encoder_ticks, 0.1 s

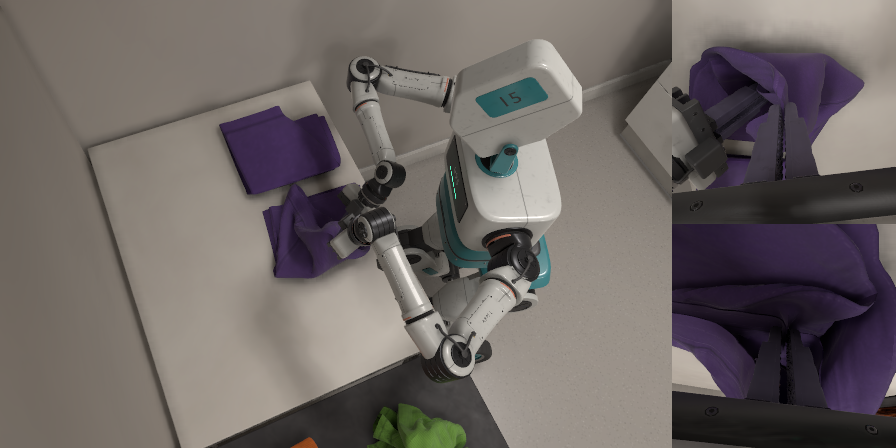R joints 92 19 -93 121 -130 73 -104, 450 71 827, 56 37 -74, -55 83 0, 7. L joints 111 49 -84 113 -75 83 -164, 443 124 947, 24 -29 -93, 78 63 0, 4. Torso joints 204. Base. Camera 560 737 2243, -8 -45 -89, -100 6 6
3095,2259,985,3422,565,2883,866,7,3307,2600,1092,3334,1196,2988,186,4,204,0,0,2048

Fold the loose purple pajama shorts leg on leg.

3105,2265,995,3425,583,2885,858,8,3307,2600,1092,3334,1196,2988,187,2,204,0,0,2048
